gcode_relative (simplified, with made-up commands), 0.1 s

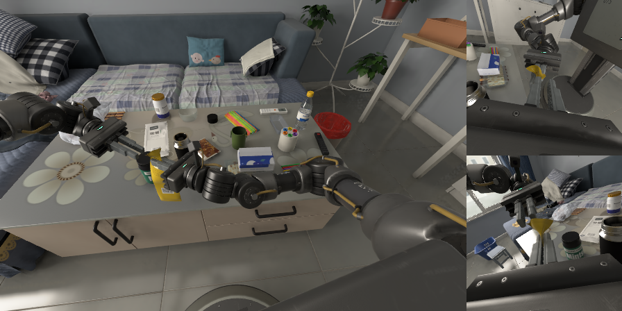R 539 80 704, 69 72 -7, 71 -69 -14, 2. L 550 121 744, -58 -75 -31, -79 61 0, 14. Base. Camera 127 -24 1098, 67 -21 -71, -30 -96 0

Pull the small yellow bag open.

T1 G91 G1 X0.0 Y0.0 Z0.0 A0.0 B0.0 C0.0 S0.0
